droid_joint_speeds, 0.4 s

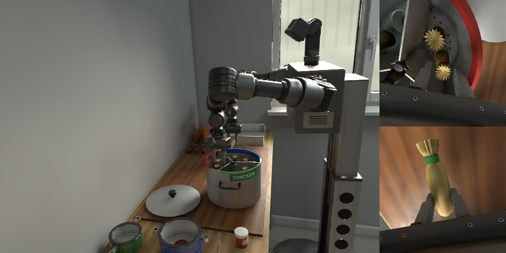R joints 87 35 -110 116 -68 -11 -95, 439 -218 82, 0 7 -100, 99 -12 -1, 33. L joints 107 26 -122 116 -62 3 62, 468 206 166, 1 1 -100, 91 -41 0, 41. Torso joints 847. Base. Camera 298 1315 709, 25 -92 -31, -97 -23 -9

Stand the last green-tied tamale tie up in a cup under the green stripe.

[0.08, -0.22, 0.23, 0.07, 0.20, 0.15, 0.21, 0.73, 0.28, 0.14, 0.14, 0.12, -0.08, 0.29, -0.12, 0.51, -0.003, 0.000, 0.000, 0.000]
